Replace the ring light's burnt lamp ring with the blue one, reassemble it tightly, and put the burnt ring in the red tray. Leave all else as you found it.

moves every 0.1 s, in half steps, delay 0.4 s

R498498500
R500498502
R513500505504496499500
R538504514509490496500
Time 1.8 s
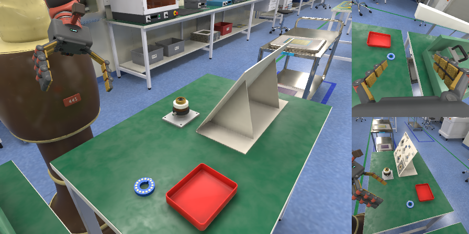C533 R444558368529561426428462441132e387420440

R566508528513482495500e515500495
R588510544520476496500e525496490
R607512558526470498500
R619514576531464499500
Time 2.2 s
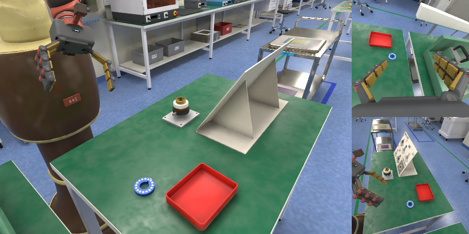C533 R448558370532562428430464438132e388421439

R621514592533460503500
R614512606534458507500
R602510617534456513500
R586510620533454519500
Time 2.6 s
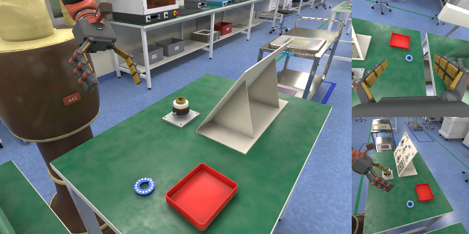C533 R474562384546574451447479418132e394420438

R569506616530456526500
R548504606525458529500e569492495
R532502597520460534500
R513498577510466537500
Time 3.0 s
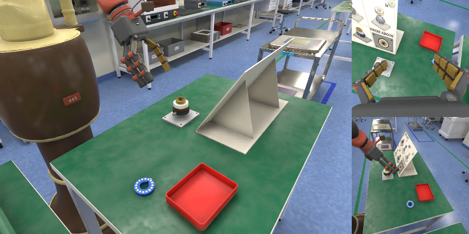C533 R492565405548585479472492404132e405419437

R505490558505470534500
R499492541501474533500
R496490528498480529500
R494488518495486526500
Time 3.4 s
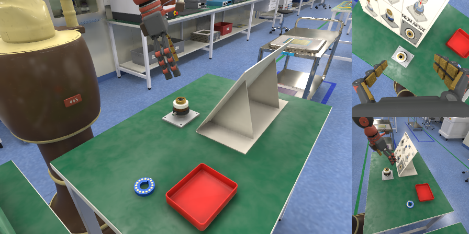C533 R500567425528596501499501400132e420416437

R494488510496490519500
R495490503497492513500
R496494501497496507500
hold
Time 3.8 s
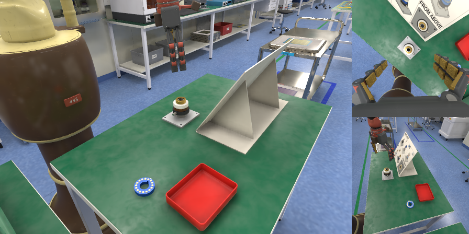C533 R500565432505600501515501401132e429416439

hold
hold
hold
R496496501
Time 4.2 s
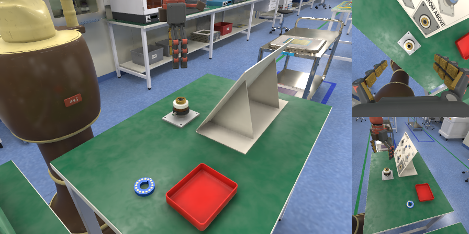C533 R500565432500600500518500402132e431417440

R494494499
hold
hold
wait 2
R498504500e508512500
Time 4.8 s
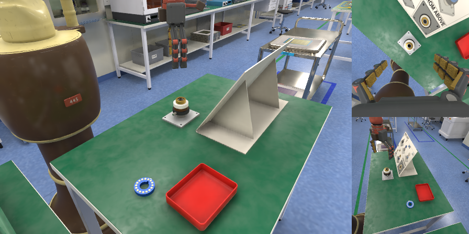C533 R500564432500600500518500402132e430417440

R498518500e508526500
R496534501e510542500
R496546499e512550499
R496546499e512550497
R496540499e508546498
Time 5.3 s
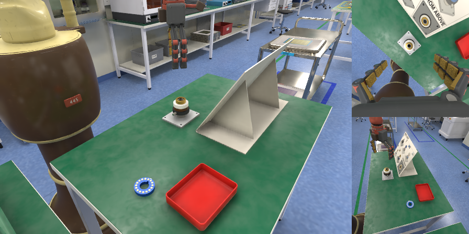C533 R500567433500600500518500402132e431419440

R498534500e506544499
R498536500e508546500
R498536500e508546500
R496536501e508544498
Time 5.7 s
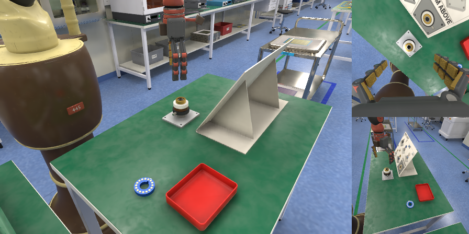C533 R499578432500600500518500402132e431428440

R496534499e506542499
R498534498e506542499
R498528498e504540499
R498514500e500530500
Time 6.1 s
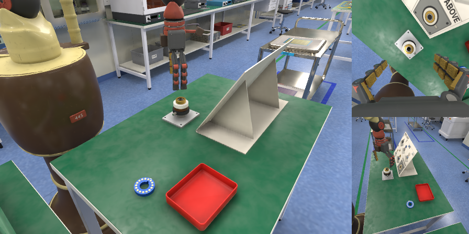C533 R499586433500600500518500402132e431436440

hold
hold
hold
hold
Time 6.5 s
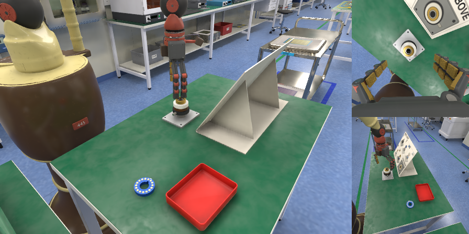C533 R500591433500600500518500402132e431443440

R500502500500500500460
R512514508500500500460
R523528513500502500460
R519538510
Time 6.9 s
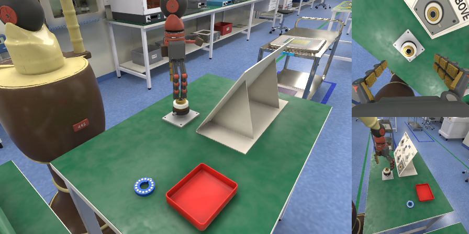C533 R500591433500600500518500402132e430443440

R507538505502502498460
R496522501502502498460
R494504499502500498460
R496494499500500498460
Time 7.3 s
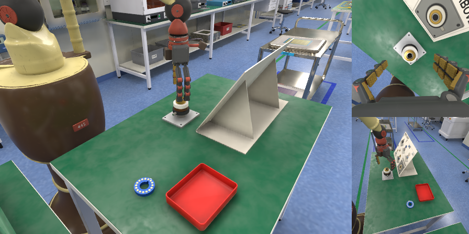C533 R504597434499600500517500401125e436448441

R498496498500500498460
R498498500500500500460
R498498500500500500460
R498496500500500500460
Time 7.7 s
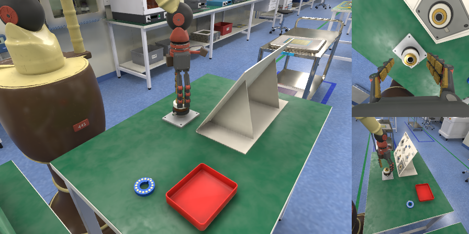C533 R503600435500600500516500401086e437449440

R498496498500500500464
hold
hold
hold
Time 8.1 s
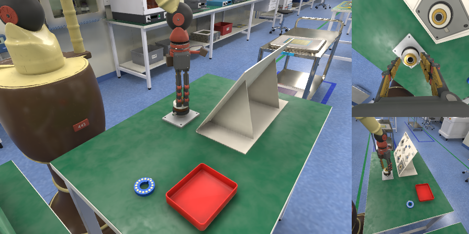C533 R504600435500600500516500401049e438449440

hold
hold
hold
hold
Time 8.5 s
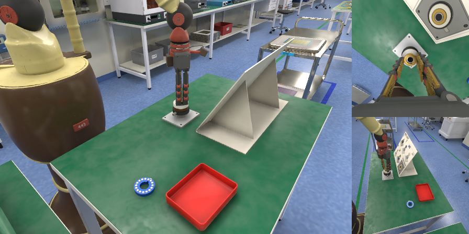C533 R504600435500600500516500401039e438449440

R498496498500454498500
R498496498500408498500
R498496498500388500500
R498496500500386500500
R498496500500386500500
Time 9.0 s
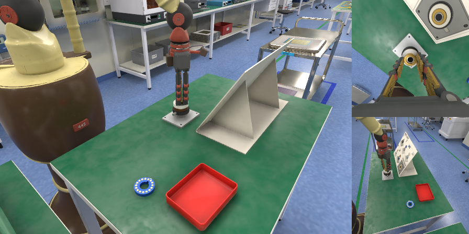C533 R504600435500600500528500404038e438449440

R498496500500386500500
R496496501500386500500
R496496501500386500500
R496496501500386500500
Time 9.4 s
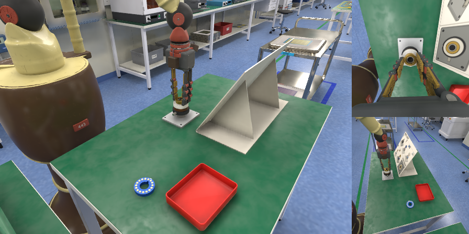C533 R504600435500600500590500456038e438449441

R496496501500386500500
R496496499500386500500
R496496499500386500500
R496496499500386502500
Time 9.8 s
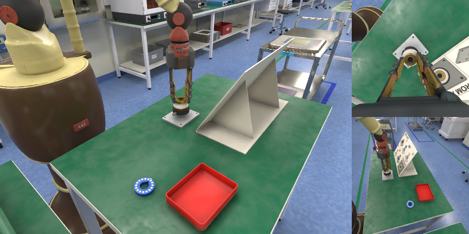C533 R504600435501600499588500547038e438449441

R496496499500386502500
R496496499500388500500
R496496499500388500500
R496496499500386500500
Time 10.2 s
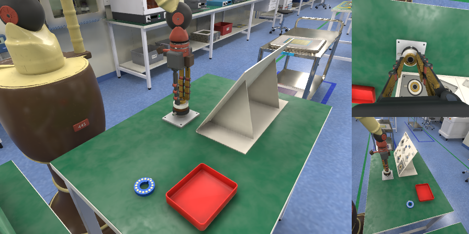C533 R504600435501600499534500594038e438449441

R496496499500386502500
R496496499500386502500
R496496499500386500500
R496496499500386500500
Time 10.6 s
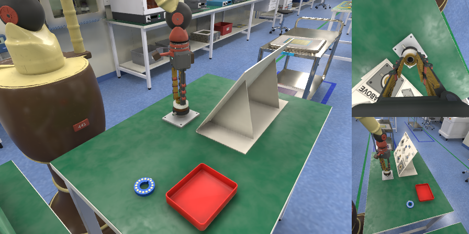C533 R504600435502600500454501589038e437449441

R496496499500394500515
R496496499500434500509
R496496499500476500500
hold
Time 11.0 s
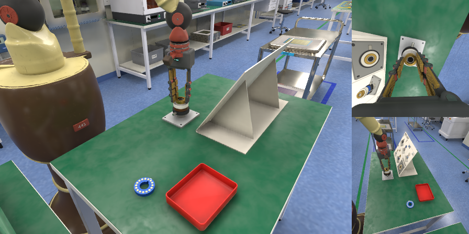C533 R504600435501600500403501525038e438449440

hold
hold
R498496498500508500500
R498498500500546500500
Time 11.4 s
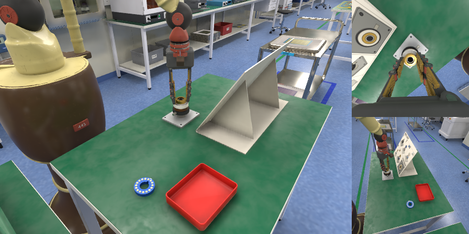C533 R504600435501600501400501495040e438449440

R498498500500588500500
R498496500500610500500
R498496498500614500500
R498496498500614500500
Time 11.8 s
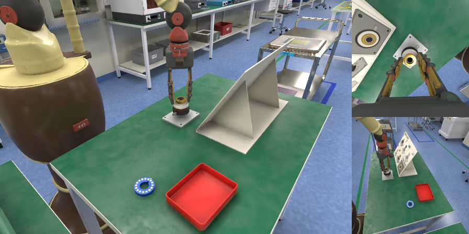C533 R503600435501600501402501518047e438449440

R498496498500614500500e502508502
R498496500500612500500
R496496501500612500500
R498494500500614500500
